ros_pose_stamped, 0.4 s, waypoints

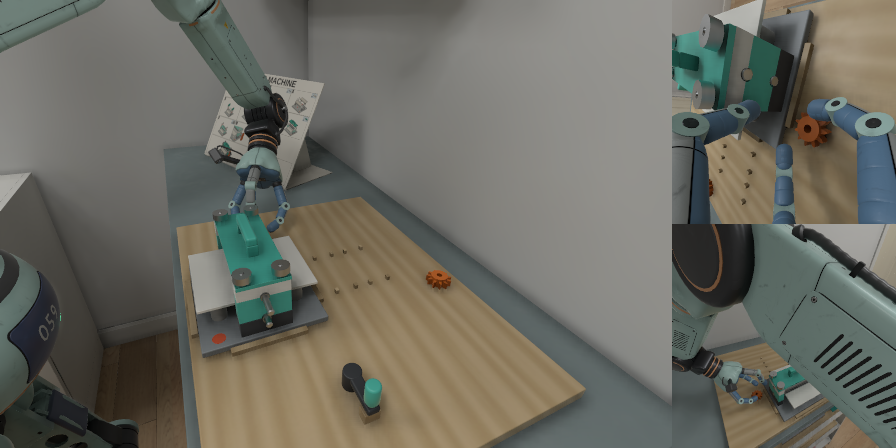R 418 90 910, -32 -70 -64, 26 58 -77, 50, tips 0 -33 146, 29 16 146, -29 17 147. Base. Camera 308 -504 1237, 37 79 -49, 91 -41 3
pose: {position: {x: 0.4179, y: 0.0898, z: 0.9098}, orientation: {x: -0.192, y: -0.884, z: 0.417, w: 0.090}}
gripper: {position: 0.0504}
thumb: {thumb_x: 0.0000, thumb_y: -0.0330, thumb_z: 0.1463}
index: {index_x: 0.0291, index_y: 0.0161, index_z: 0.1462}
middle: {middle_x: -0.0287, middle_y: 0.0169, middle_z: 0.1468}
base: {forward: 0.0000, left: 0.0000, turn_left: 0.000}

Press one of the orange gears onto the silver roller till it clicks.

pose: {position: {x: 0.4179, y: 0.0898, z: 0.9078}, orientation: {x: -0.193, y: -0.885, z: 0.415, w: 0.088}}
thumb: {thumb_x: 0.0000, thumb_y: -0.0335, thumb_z: 0.1461}
index: {index_x: 0.0286, index_y: 0.0156, index_z: 0.1460}
middle: {middle_x: -0.0293, middle_y: 0.0173, middle_z: 0.1465}
base: {forward: -0.0003, left: -0.0004, turn_left: 0.000}
